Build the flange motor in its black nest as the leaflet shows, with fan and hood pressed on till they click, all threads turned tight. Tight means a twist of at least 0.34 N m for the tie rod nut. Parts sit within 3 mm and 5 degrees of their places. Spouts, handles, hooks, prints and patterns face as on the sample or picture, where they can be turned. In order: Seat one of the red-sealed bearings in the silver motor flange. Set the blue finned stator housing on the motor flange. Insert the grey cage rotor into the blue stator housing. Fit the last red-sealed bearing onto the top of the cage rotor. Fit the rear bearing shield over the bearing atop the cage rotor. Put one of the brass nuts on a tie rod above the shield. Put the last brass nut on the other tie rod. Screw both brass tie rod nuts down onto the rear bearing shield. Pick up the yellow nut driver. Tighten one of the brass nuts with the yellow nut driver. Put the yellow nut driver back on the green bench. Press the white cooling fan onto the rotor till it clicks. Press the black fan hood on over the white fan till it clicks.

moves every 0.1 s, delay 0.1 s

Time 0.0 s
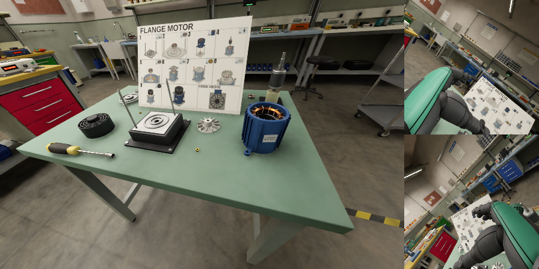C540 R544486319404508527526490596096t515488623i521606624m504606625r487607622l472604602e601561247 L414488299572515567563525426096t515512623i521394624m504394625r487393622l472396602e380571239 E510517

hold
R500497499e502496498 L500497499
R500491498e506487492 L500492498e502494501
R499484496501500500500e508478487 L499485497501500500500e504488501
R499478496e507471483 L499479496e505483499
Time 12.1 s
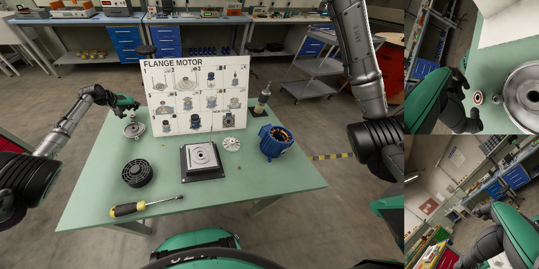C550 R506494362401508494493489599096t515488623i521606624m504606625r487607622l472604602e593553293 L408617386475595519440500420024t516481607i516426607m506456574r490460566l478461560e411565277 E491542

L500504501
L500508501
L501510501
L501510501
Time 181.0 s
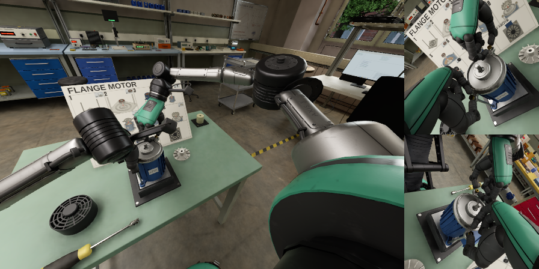C540 R462582343499600499456499410004t517533606i518561608m506543573r490540565l478539559e541522327 L456582312499600501551501414003t518466606i518440608m507457574r491460566l478461559e403562244 E467532

L501500500500500500500
R500501500501501499500i500495500 Li499500500
R500500500501503499500i500495500 L500501499499502500500t500502500i500502499
R501499500500506500500t500500499i500495500 L500500499500506500500t501500498i501504497m500500499r499500499l501500499
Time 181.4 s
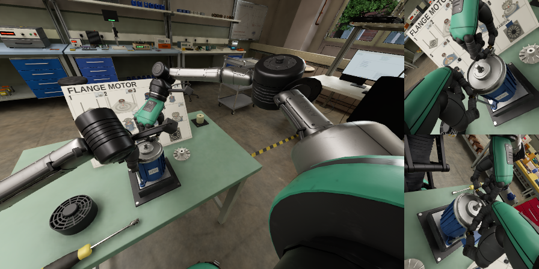C540 R462582343500600500456500410002t517533607i519555608m506543574r490540566l479539560e541522327 L456582312499600501551501414000t517463606i518441608m507457574r491460566l478461559e403562243 E467532

R500500500500524500500t500502499i500499499 L500500500500525500500t501497497i502507496m500500497r500500497l501500497
R500501501501545500500t501505498i501498498m500501499r500500499l500500499 L501500501499545500500t500495497
R501500501501555500500t501507497i501496497m500500497r500500497l500500497 L501499500500555500500t500495498i501507497m500500497r500500497
R501500500500556500500t501507497i501494497 L501499500500556500500m500500497r500500497l501500498
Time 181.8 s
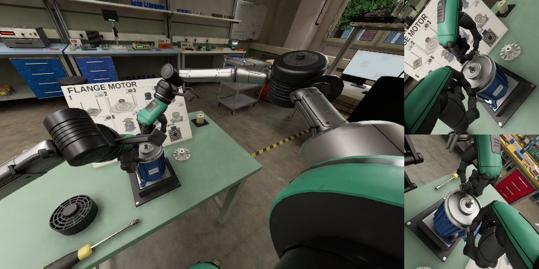C540 R462582343501600501416501446000t517534606i519555608m506544573r490540565l479539559e555518326 L456582313499600500499500400000t517463605i519443607m507457571r490460563l479461557e395562235 E467532

R500500500500552500500t501507497i501493496m500500497r500500497 L501499500500552499500m500500497l500500498
R500500500500547500500m500500497r500500497l501501498 L501499500500547499500t501495498m500500497r500500497l500500498
R500499501500541501500m500500497l501501498e496454480 L501499500501541499500i501507497m500500497r500500497l500500498
R500499502500533501500t500506498m500500497r500500497l501501498 L501499500501533500500m500500497l500499498
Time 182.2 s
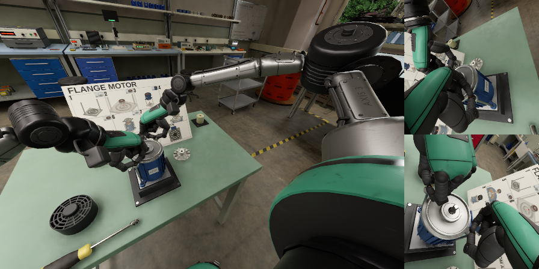C540 R462582343501600500401501511000t518536605i519553607m506543569r490540561l479540556e561503319 L456582313499600501435500424000t517463605i519444608m507457567r491460559l479460554e393561231 E467532

R501499502500527500500m500500497r500500497l500500498 L501499500500527500500t502494497m500500497r500499498l500499498
R502499502500525499500e480470482 L501499500500524500500
R502500502500525499500i501494497m500500497r500501497l500500498e490487491 L501499500500524500500
R502500502500528500500e496499499 L502499499500527500500m500499499r499499499l500499499
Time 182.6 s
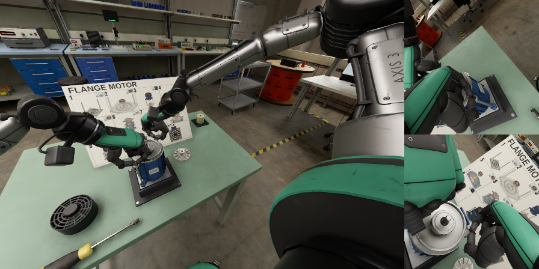C540 R462582343501600499412501547000t518536606i519553607m506543566r490540558l479540553e554490312 L457582313500600501412500453000t517463605i518444608m507457564r491460558l479459552e396561235 E467532

R502500502501532500500e496503503 L502499499500531500500t501496499i501505497
R502500502501534499500m500501498r499501499l500501498e494507506 L502499499500533500500t501497499i501504497r499498499
R502499503501529500500t501503499i501496498m500501499r500501500l500500499e495509508 L502499500500528501500t501498500i501502499r500499500
Rt500501500i500500499m500500501r500500501l500500501e500509507 L502500500t500499500i500501500m500501500r501501501l500501500
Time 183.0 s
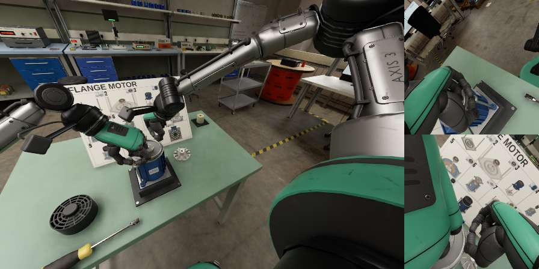C540 R462582343500600500440500580000t518536606i519552608m506544563r490541556l478541551e552492314 L457582312500600501400500495000t518464606i519444609m507456563r490458557l478458551e401559242 E467532

R502499502500504500500t500499500i500502500r500499501e504509506 Lt500501500i500499500
R502500501499499500500t499498500i499502500e507510506 L502500499500498500500t499501499i499498499
R501500501499490500500t500497500i500502499e515517509 L501500500500489500500t500502500i500497500
R501500501500475500500t500496501i500503500e525524511 L500500501500474500500t500502500i499497500e487501483
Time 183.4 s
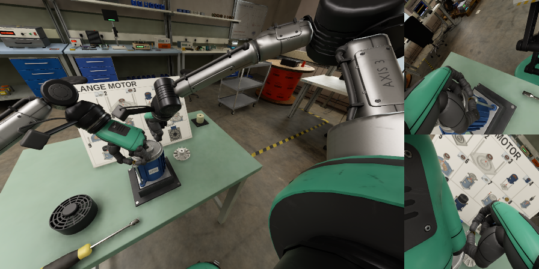C540 R462582343500600499438500579000t518534606i519555608m506544565r490540558l478541553e555496316 L457582312500600501400500492001t517466606i518442608m507457563r491460558l478459552e400559242 E467532

R501500501500463500500t500496500i500503500 L500501501500463500500t500502500i500498500
R500499500499461500500t500498500 L499500500500461500500t500501499
R499500499499463500500t499500500i499503500m500500501r500500501 L499500500501463500500
R499500500500464501500t499502500m500499505r500500502l500500502 L498500500501464500500i500498500m500500503r499500502l501500502
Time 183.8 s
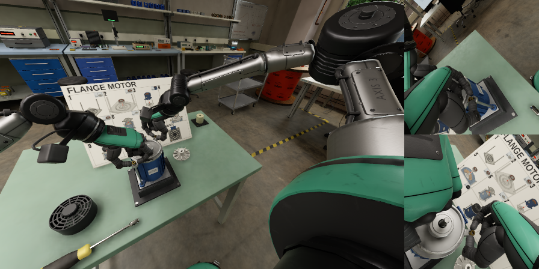C540 R462582343501600500409501542005t518531606i519558608m506544565r490540558l478541553e561503319 L456582313499600501415500448004t517468606i518440608m507457563r491460558l478459552e394560235 E467532

R500500500500463501500t500502500m500500506r500501505 L499500500500463500500t500499501m500500506r499500504l500500503
R500499500499460501500i500501500m500500506r500500504l501498503 L500500500500461499500i500499500m500499507r500501504l500501503
R500499499499458501500r500500504l501498503 L500500500500459500500m500500506r500502503l500501505
R500500499500453501500m500500502e478520511 L499500499500454500500r500500502l501501504
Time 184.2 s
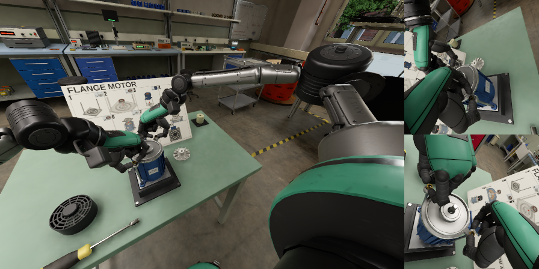C540 R462582343500600500402500481004t518533606i518561608m506543572r490540563l479539556e563518324 L456582312499600501462500408004t517467606i518439608m507456570r490461562l478460555e392560231 E467532

R500500499500447501500m500500502r500500502l500500502 L499500500500447500500r500500502l501501502
R499500499500444501500r500500502e455511508 L499501500500444500500l501500501
R499500499500445501500t500501500i500498500m500500502r500500502l500500502 L500500500500445500500t500499500i500502500m499500502r500499503l500500502
R500500499500460500500t500505500i501496500 L500500499500461500500t500496500i500505500
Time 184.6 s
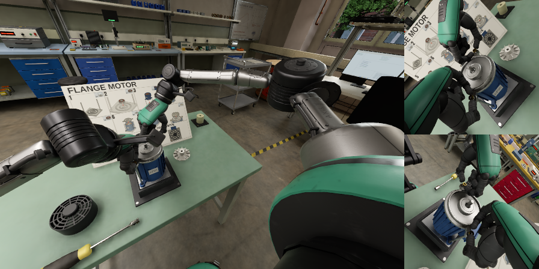C540 R462582343499600500436499424004t518533606i518560607m506543573r490540565l479539558e551523327 L456582312500600501528501404003t517467606i518440608m507457572r490461564l479461558e396561237 E467532

R500500499500481499500t500503500 L501500499500482501500
R501501499501496499500t500499500i501495500 Lt500496500i500505500
R500501499501501499500i500496501 L500499499t500501499i500501499
R500501500501503499500i500496501 L500500499500502500500t501499498i501504497m500499499r500500499l500500499
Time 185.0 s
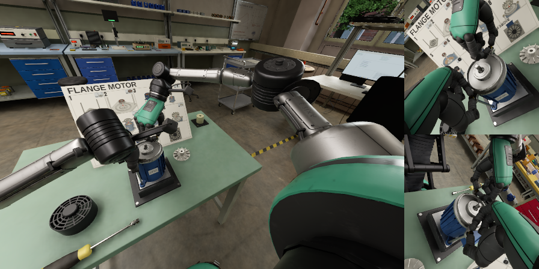C540 R462582343499600499457499410001t518533607i519556608m506543574r490540566l479539559e541523328 L456582312499600501552501415000t517464607i518443609m506457573r490460566l478461560e402561244 E467532

R500500500501504500500t500502499i500500499 L500500499500505500500t501496497i501506496m500500497r500500497l501500497
R500501501500520500500t500505498i500498497m500500498r500500498l500501498e519492499 L500500500499521500500t501495497i502507496
R500501501500542499500t500506498i500497497m500500497r500500497l501500497 L501500500499541500500t500495498i501508497m500500497r500500497
R501501500500554499500t500506498i501495498m500500497l501501497 L501499500500554500500i501507497m500500497r500500497l501500497e475496468
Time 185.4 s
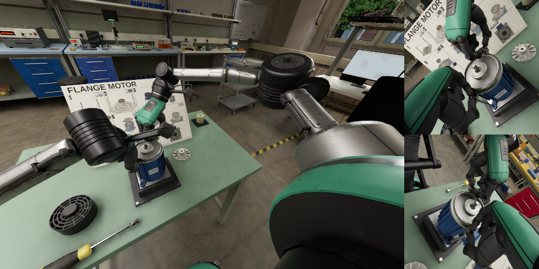C540 R462582343500600500439500421000t518534606i519555607m506543573r490540565l478539558e544521327 L456582312499600500533501405000t517464605i519444608m506457571r490460563l479461557e400561241 E467532

R501500500501556500500i501494498m500500497r500500497l501501498 L501499500500557500500m500500497
R501500500501553500500t501507497i501494497m500500497r500500497l501500498 L501500500500553499500m500500497r500500497
R501500500500548500500i501493497m500500497l500500498 L501500499500548499500t501495498m500500497r500500497l500500498
R500501500500542500500m500500497r500500497l500500498 L501500499501542499500
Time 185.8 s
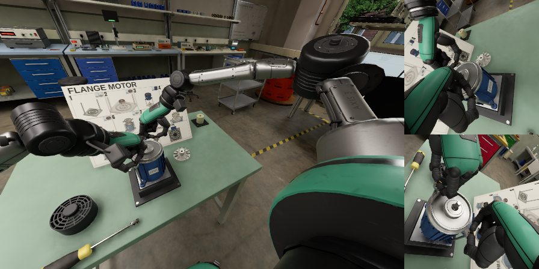C540 R462582344501600500401501487000t517535606i519555608m507543569r490540561l479540555e560512323 L456582313499600500457500410000t517463605i518444608m506457567r490460560l479461555e392560231 E467532

R500500499501534500500 L501499500501534499500t502495498m500500497r500499498l500499498
R501500499501528500500m500500497r500501497l500501498 L501499499500528500500
R501500499500525499500e479466480 L501499499500525500500
R502501500500524499500m500500497r500501498l500501498e488483489 L501499499500524500500m500499499r499499499l500499499
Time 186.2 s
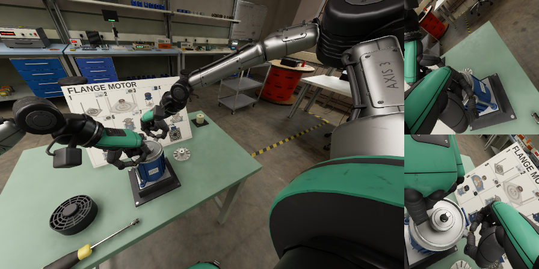C540 R462582343500600499407500538000t517535606i519555608m507543566r490541558l479541553e555491313 L456582313499600501417500444000t517464605i519444608m506457564r491459558l479460552e393560233 E467532

R502501499501526499500e494495496 L502499499500526500500
R502501499501531499500e494500501 L502499499500530501500
R501500500501534499500m500501499r499501499l500501499e493505505 L502499499500533500500m500499499r500499499l500499499
R500500500501530500500t501504499i501496498e492507507 L502499499500530500500t501496498i501504497
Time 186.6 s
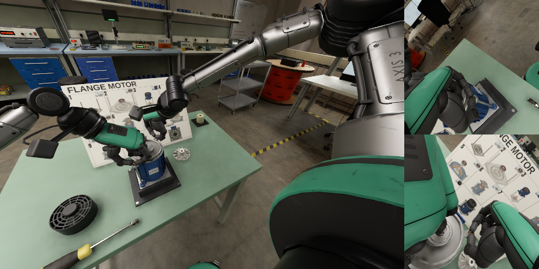C540 R462582343500600498432501573000t517535606i519554608m507544564r490542557l478541551e553491313 L457582312499600501401500483000t517464606i519444608m506456563r490458557l479459552e398559240 E467532

R500500500501517500500t500501500i500499500m500500501r500500501l500500501e496509507 L502499499500517500500t500499499i500501499m500501500r501500500l500501500
R500500500501505499500t501499500i500501500m500499501r501499501l500499501e501508506 Lt500501500i500499500m500501501r500501501l500501501
R500500500501498499500t501498500i500502500 L501499499501499501500t500501500i500498500
R500500500501492500500t501497500i500503500e510513507 L500500500500492501500t500502500i500497500
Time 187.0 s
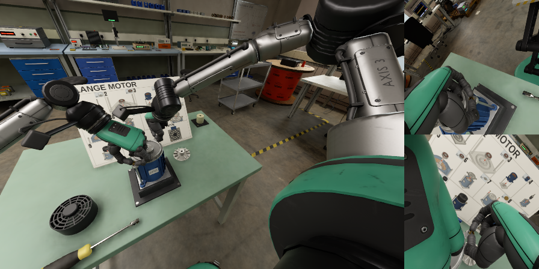C540 R462582343500600499442501582001t517534606i519556608m507543564r491541558l478541552e552494315 L457582312500600501400500498001t517466606i519444608m506456563r490459557l478459552e400558243 E467532

R500500500500478500500t500497501i499503500e523524511 L499501500500477500500t500502500i499497500
R500500500499465500500t500497500 L499501501500464500500t500502500
R500500500500460500500t501500500i499503500m500500502r500500501l501500501 L499500501500460500500i500498500
R499499500500462501500t501502500m500500505r499499504l501498503 L499499500501462500500t501499500i500498500m500501505r500500503l500500502
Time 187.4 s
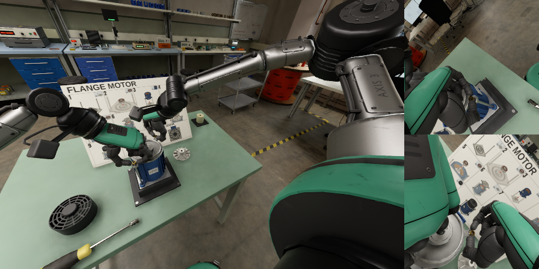C540 R462582343501600499414501550005t517531606i518559608m507543565r491541558l478541552e561502319 L457582313499600501410499456004t517468606i518441608m506456563r490459557l478459552e394559235 E467532

R499499500500464501500m500500506l501497503 L499500499501464500500m500500506r500501504l500501503e489497484
R499499500500463501500m500500506l500499505 L499500500500464500500m500499507
R500500499500461501500m500500505r500500502 L500500500500462499500m500500506r500501506l501502503
R500500499500459501500m500500502r500500502 L500500500500459499500i500500499m500501504l501501503
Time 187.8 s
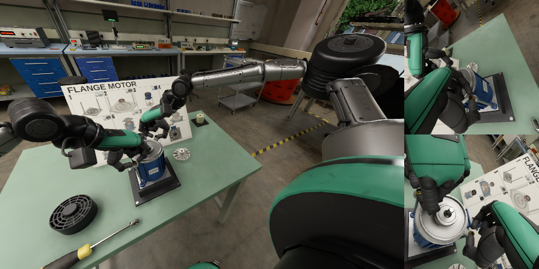C540 R462582343500600500400500499004t518532607i518561608m507543572r490540562l478539557e564515323 L456582312499600501446500416004t518467606i518439608m506456571r490460562l478461555e391558230 E467532

R500500499500454500500m500501501r500500502l500500502e480520510 L499501500500455500500m500500502r500499503
R499500499500448500500r500500502 L499500500500449500500m500500501r500499501
R499499499499444501500m499501501r500500502e457511508 L499500500500445500500l500500502
R500500499499443501500r500500502e448503504 L499500500500443500500i499499501
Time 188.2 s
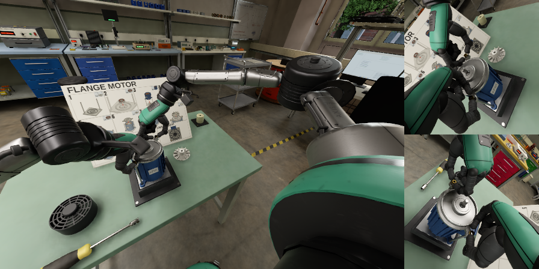C540 R462582343500600500425500433004t518533607i518560608m507544573r490540564l478539559e552522327 L456582312500600501514501401003t518467606i518440607m506457573r490459565l479461558e395558236 E467532

R500500499500457501500 L500500499500457501500
R500500499500479500500i500501500m500500501 L501499499500480501500
L501499499500495501500
hold
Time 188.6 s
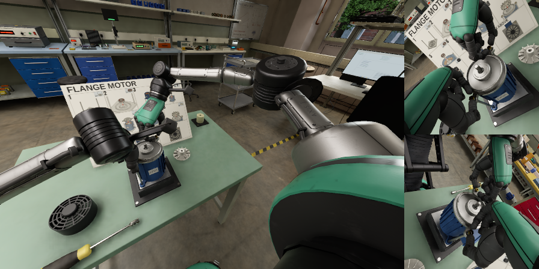C540 R462582343499600499457499410004t518533606i518560607m506544574r490540566l478539559e541522327 L456582312499600501551502414004t518467606i518439608m506457573r490459565l478461559e401559243 E467532

Rl501500501 Li500501500m500500501r500500501
Rt499505500i500496501 L500500500499500500500t500496501i501505500
R500500499501499500500 L500500500499498500500
Rt500504500i500496501 L500500499500499500500t500496500i501505500
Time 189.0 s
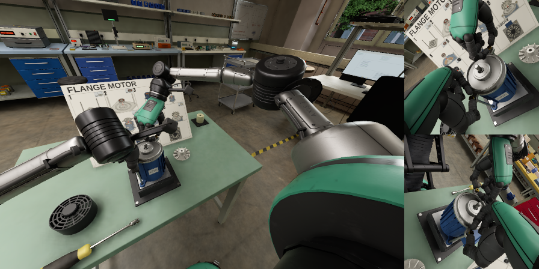C540 R462582343500600500457500410000t517535607i518557608m506544574r490540566l479539560e541522327 L456582312499600501552501414000t518465607i519442608m506457574r490459566l478461559e401559244 E467532

R500500500500500500500t501498500i501495500 L500500499500501500500t500502500
R499500500500502500500t500499499i500499499 L500500500500502500500t500500498i500503498m500499500r500500499
R499500499500503500500t501502498i501497498m500500499r500500499l500500499 L500500500500503500500t501497497i501505496m500500497r500500497l501499498
R501500500500517500500t501507496i501496496m500500497r500500497l500500497 L500500500500516500500t501494497i501507496
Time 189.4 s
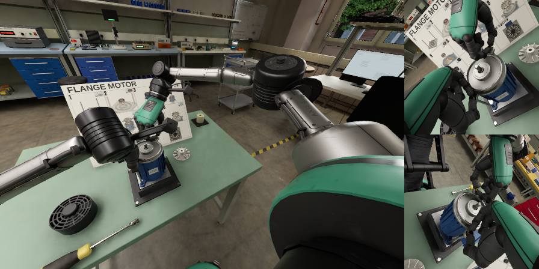C540 R462582343500600500455500410001t517534607i519555608m506544574r490540566l479539560e542522327 L456582312499600501550501413000t518465606i519444608m506457573r490459565l479461559e401559243 E467532

R501500501500538499500t501508496i501494497 L501500500500537500500m500500497r500500497l501499497
R501500501501552499500m500500497r500500497l501500497 L501500500500552500500t500494498m500500497r500500497
R500501500501556500500i501493497m500500497r500500497l501501497e542477489 L501500500500557500500m500500497l500500498e479496470
R501501500500554500500m500500497 L501500500500555500500t500494497m500500497r500500497l500500498
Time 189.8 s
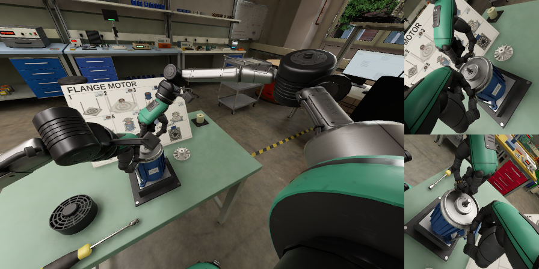C540 R462582343501600501410501456000t518535606i519555608m506544570r490540562l479539556e557516325 L456582313499600500486500401000t518464606i519444608m506457569r490459562l479460556e392558233 E467532

R501501500500550500500m500500497r500500497l500500498 L501500500500550499500m500500497r500500497l500500498
R500501499500546500500m500500497r500501497l500500498 L501500500500545499500
R500500499500537501500 L500500500500536499500m500500497r500499497l500499498
R500500500501530500500t501506498m500500497r500501498l500501498 L500499499501529500500
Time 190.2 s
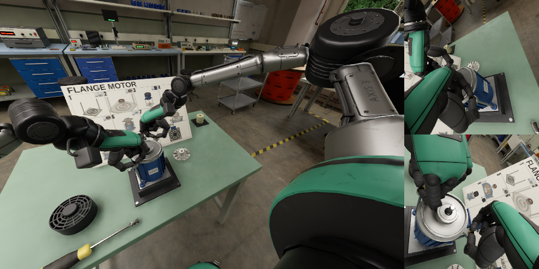C540 R462582343500600499402500520000t517535605i519555608m506544566r490540558l479540553e559500318 L456582313499600501429500429000t517465606i519444608m506457566r490459559l479460554e391558231 E467532

R501500500501526499500e476462478 L500499499501526500500
R501500500501526499500e486480487 L501500499500526500500m500499498r499499498l500499498
R501500500500528499500i501494496m500501498r499501499l500501499e494495497 L501500500500528500500
R501500500500531500500e494500501 L501500500500531501500
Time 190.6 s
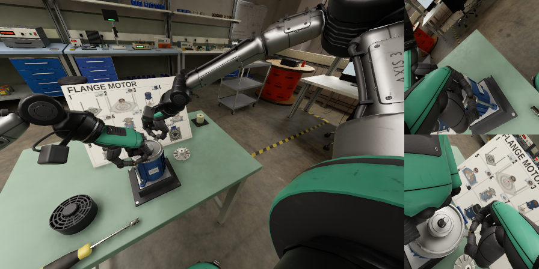C540 R462582343501600499417501555000t517535605i519555608m506544564r490541557l479541552e554490312 L457582312500600501408500462000t517465606i519444608m506456563r490458556l478458551e395558236 E467532

R500500501501534500500e492504504 L501500499500533501500
R500500501502530500500t501504499i501496498e493508507 L501500499500529500500t500496498i501504498r500499500
Rt500501500i500499500m500500501e498509507 L501500500500516500500t500499500i500501500r500500501
Rt500499500i500501500e502508506 L501500500500503501500t500501500i500499500r500500501
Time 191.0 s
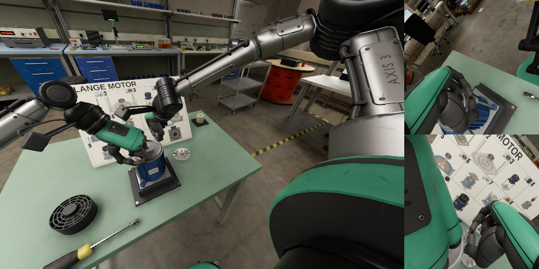C540 R462582343500600499443500582000t516535606i519555608m506545563r490542557l478541551e552493314 L457582312500600501400500499000t517465606i519445608m506456563r490458556l478458551e399557243 E467532

R500500500500498499500t500498500i500502500 L500500500500498501500t500501500i499498500r500501500
R499500500500491500500t500497500i500502499e511514508 L500500500500491500500t500502500i499497500
R499501500500477500500t500497500i499503500e524524511 L499500500500476500500t500502500i499497500
R500500500500464500500 L499500501500464500500i500498500
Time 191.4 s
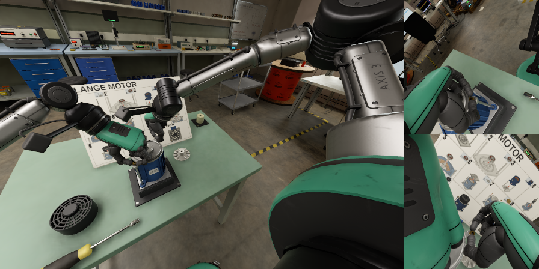C540 R462582343500600499431501572004t516532606i519557608m506545564r490542557l478541551e557499317 L457582312499600501402499482004t517467606i518442608m506456563r490459556l478458551e397557240 E467532

R500499500500460500500i499503500m500499502r500499502l500499501 L499500500500461500500i500497500m500501504r500501502l500500502
R499498500500462501500t501501501i500502500m500499505r501498503l500498504 L499499500501462500500t500499500i500498500m500501507r500501506l500501503
R499499499500464501500t501502501m500500506r500499506l500499503 L499500500501464500500m500501507r500501505l501502506
R500500499500463501500m500500506r500500504l501498503 L500500500500464499500m500500506l500501504
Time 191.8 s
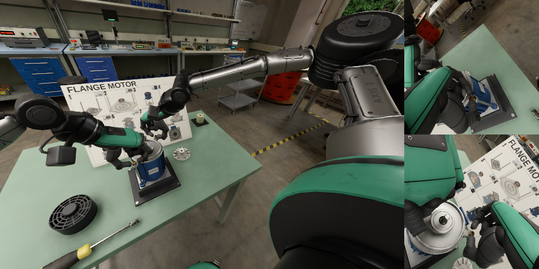C540 R462582343501600500403501525005t517532606i518561608m506544568r490540560l478540554e564508321 L456582313499600501426500433004t517467606i518439608m506457569r490460561l478459554e392557232 E467532

R500500500499461501500m500500502r500499503l501499504 L500500500500461499500m500500504r500500502
R500500500499458501500m500500502r500500502 L499500500500459500500r500500502l500500502
R500500499500453500500m500500502r500500502e478519510 L499500500500454500500r500500502e504495508
R499500499500448500500 L499501500500448500500r500500502
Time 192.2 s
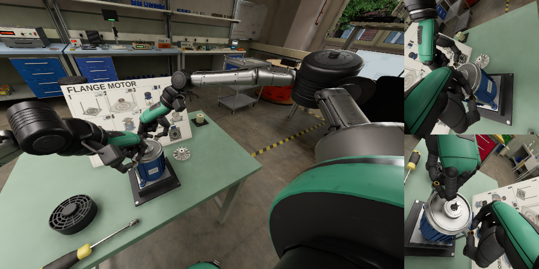C540 R462582343501600500406501466004t517533607i518561608m506544571r490540564l479539558e560520325 L456582312499600501477500403004t517467606i518440607m506457573r490460563l478460558e391557231 E467532

R499499499500444501500m500500502r500500502l500500501e455510508 L499501499500444500500r500500502l501500501
R500501499499444501500i500499500m500500502l500500501 L500501499500444500500t500499500i499500501m500500501r500500502l501501502
R500500499500459501500t500504500i500495500 L500500500500459500500t500495500i500504501
R500500499500480500500 L500499500500480501500r500500501
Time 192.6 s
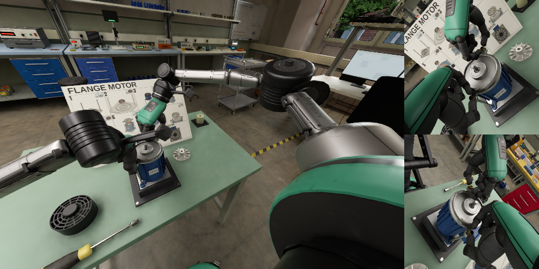C540 R462582343499600499449499414003t517533607i518559607m506544574r490540565l479539559e546523328 L456583312500600501543501410003t517466606i518440608m506457573r490460565l479461559e397557240 E467532

R501500499t500504500i500495501 Lt500498500i501506500
R500500499501500499500t500499499i500500499 L500500499500501501500t500502499i501506499
R500501500501502499500t501502498i501498498m500500499r500501499 Lt501500499i501503498
R500501500500503500500t501505496i501495496m500500497r500500497l501501498 L500500500499503500500t501497497i501504496m500499498r500500498l500500498
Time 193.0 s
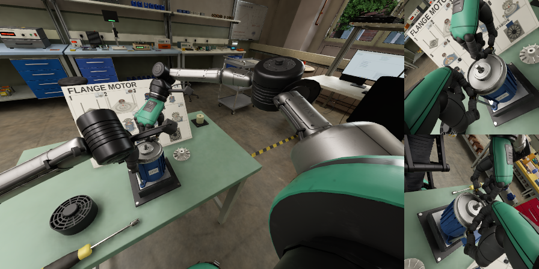C540 R462582343500600500456500410000t517535606i519556607m506544574r490540565l479539559e541523328 L456583312499600501551502414000t517466606i519444609m506457574r490460566l479461560e400557243 E467532

R500500500500519500500t501504498i500497499 L501500500499519500500t501493497i501506496m500500497r500500497
R501500500501540499500t501505498i501495498m500500497r500500497l501500497e537488498 L501500500499540500500m500500497l501500497
R501500500501553499500i501495498m500500497r500500497l500500498 L501500500500553500500t501493497i501506497m500500497r500500497e474497468
R501501500500557500500t501506497i501494497m500500497l500500498 L501500500500557499500m500500497r500500497l501499497
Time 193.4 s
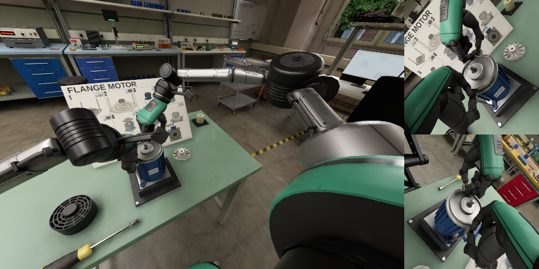C540 R462582343501600500426501433000t517535606i519556607m507544571r490540562l479539557e548520327 L456582312499600500515500401000t518465606i519444608m507457571r490460563l479461557e396557239 E467532

R501501500500554501500t501507497i501493497m500500497r500500497l500500498 L501500499500554499500m500500497
R500501500500549500500e515462483 L501500499500550499500m500500497r500500497l500500498
R500501499500544500500m500500497r500501497l501501498 L501500499500544499500i501507497m500500497l500500498
R500501499501536500500 L501500499501536499500m500500497r500499497l500500498
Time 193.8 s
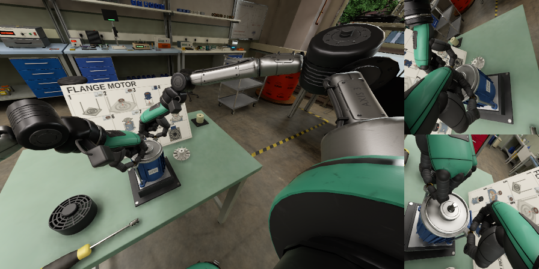C540 R462582343500600499400500509000t517535606i519555608m507544567r490540559l479540554e560504319 L456582313499600501437500422000t518465606i519444608m507456567r490460560l479460554e390556230 E467532

R501501499501529500500m500500497l500501498 L501500499501529500500
R501501500501526499500e478467481 L501500499500526500500m500499498l500499498
R501501500500526499500m500501498r499501499l500501498e488485490 L501500499499525500500
R501501500500528499500e494496498 L501500499500528500500m500499498r499499499
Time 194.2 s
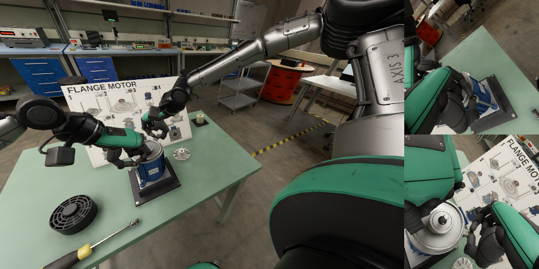C540 R462582343500600499412501547000t517536605i519555608m507544564r490541557l479541552e554490312 L457582313499600501412500453000t517465606i519444608m507456564r490459558l479459552e393557234 E467532

R500500500501532499500t502506498i501494496m500501499r500501499l500501499e494501502 L501500499500532500500
R500500500501534499500r500501499e492505505 L501500499500534501500
R500500501502528500500t501503499i501497498e493508507 L501499499500528501500t501496498i501504498
R500500501501515500500t500501500i500499500r500500501e497508506 Lt500499500i500501500m500500501
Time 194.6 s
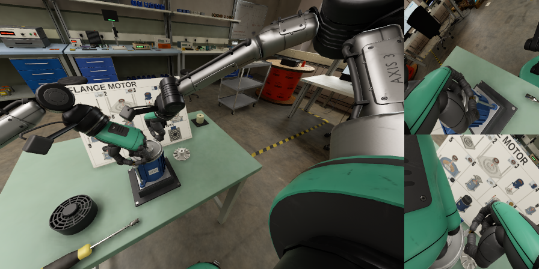C540 R462582343500600499440501580000t517535605i519555608m507545563r490542556l478542551e552492314 L457582312499600501400499496000t517465606i519445608m507455563r490459557l478459552e398556242 E467532

R499500501501503500500t500499500i500501500r500499501e502507505 L500500499500502500500t500501500i500499500r501500500
R499500500501498499500t500498500i500502500e504508505 L500500499500498500500t500501500i500497500
R499500500500490499500t500497501i500503500e513516509 L499500500500490500500t500502500
R499501501500475500500e524523511 L499500501500474500500t500503500i499497500
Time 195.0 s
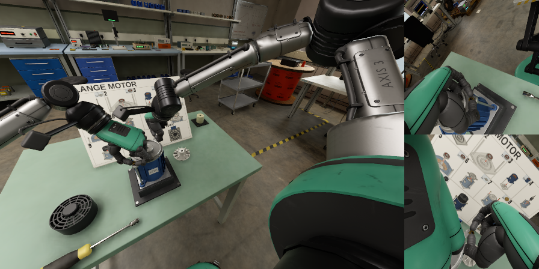C540 R462582343501600499438501579003t517533606i519557608m507545563r490541557l478542551e554496317 L457582312499600501400500493003t517467607i519443608m507455564r491459557l479459551e398556242 E467532

R500500501500463500500t500498500 L499500501500463500500i499497500m500500501r500501501l500500501
R500499500500461501500 L500500500501461500500t500499500i499497500m500501504r500502502l500501503
R500499499500463501500t500500499m500500501l500499501 L499500500501463500500m500501507r499501506
R499500499500464501500t500501500i499502500m500499505r500499504l500498504 L499500500500464499500m500501507l501502503
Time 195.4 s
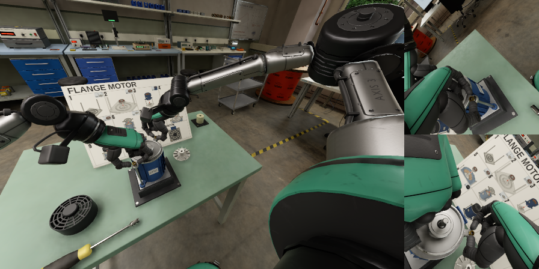C540 R462582343501600499410501543005t517531606i519559608m507545563r490541557l478542551e561503319 L456583313499600501415500448005t517468607i518440608m507456566r491460559l478460553e393556235 E467532

R499500500500462501500t501502501m500500506l500499503 L499500500500463499500m500500506r500500504l500501504
R500500500500460500500m500500506l501498503 L500500500500461500500m500500502r500500502
R500500499500458500500m500500506r500500502l501499504 L499500500500459500500m500500502r500500502l500500503
R500500499499453501500m500499504r500500502l501499504e478519511 L499501500500453500500
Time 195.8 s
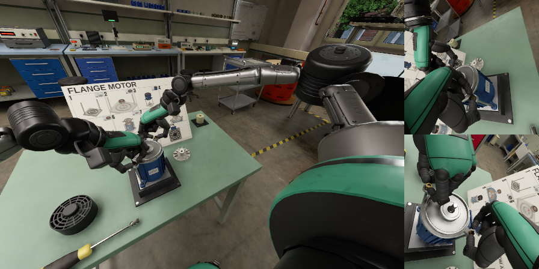C540 R462582343501600500402501481004t517533607i518561608m507544570r490540561l479539556e562518324 L456582313499600501462501408004t517467607i518440608m507457572r490460564l478461558e390556230 E467532

R499500499499447501500m500499503r500500502 L499501500500447500500i500499500
R499499499500444501500r500500502 L499501500500444500500r500500501e518498530
R500500499500444501500m500500501r500500502l500500501e448504504 L499500500500445500500
R500500499500461500500r500500502l500500501 L500500500500462500500
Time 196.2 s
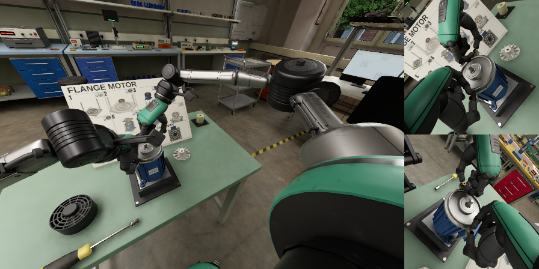C540 R462582343499600500444499417003t517533607i518560607m507543573r490540564l479539559e546523328 L456582312500600501538501407004t517467607i518440607m507457573r490460565l479461559e397555240 E467532

Rr500500502 L501499499500483501500
R501500499500497499500i500502500
R501500499
L500500500l500500501
